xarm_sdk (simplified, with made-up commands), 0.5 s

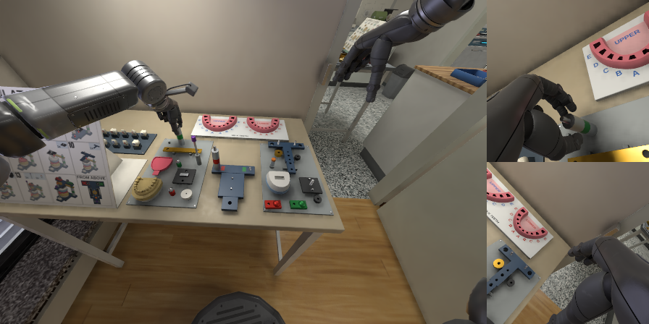R 507 -358 1107, 0 0 -100, 100 0 0, 96, tips 15 -12 123, 21 106 124, 4 106 125, -13 107 122, -28 104 102. L 703 106 902, 0 0 -100, -100 0 0, 31, tips 15 -24 124, 24 -69 126, 6 -70 126, -10 -40 66, -22 -39 59. Base. Camera 171 -19 1250, 67 -16 -72, -20 -98 4
right.set_servo_cartesian([506.7, -357.7, 1107.0, -179.8, -0.1, 90.0])
right.set_gripper_position(850)
right.move_thumb(14.9, -12.0, 123.1)
right.move_index(21.1, 105.6, 124.2)
right.move_middle(3.9, 106.3, 125.3)
right.move_ring(-12.6, 106.7, 121.6)
right.move_little(-28.2, 104.3, 102.2)
left.set_servo_cartesian([702.5, 106.0, 902.3, 179.9, -0.2, -89.8])
left.set_gripper_position(271)
left.move_thumb(14.9, -23.7, 124.4)
left.move_index(24.1, -69.0, 125.9)
left.move_middle(6.4, -69.7, 125.7)
left.move_ring(-10.2, -40.5, 66.1)
left.move_little(-21.6, -39.1, 59.2)
base.move(0.0, 0.0, 0.0)

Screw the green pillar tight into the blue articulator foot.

right.set_servo_cartesian([506.8, -357.6, 1106.9, -179.9, -0.1, 90.0])
left.set_servo_cartesian([702.7, 105.9, 902.4, 179.9, -0.2, -89.8])
left.set_gripper_position(13)
left.move_thumb(15.0, -30.4, 124.5)
left.move_index(23.7, -58.2, 125.6)
left.move_middle(6.4, -57.6, 125.2)
left.move_ring(-10.2, -40.6, 65.6)
left.move_little(-21.3, -39.0, 58.7)
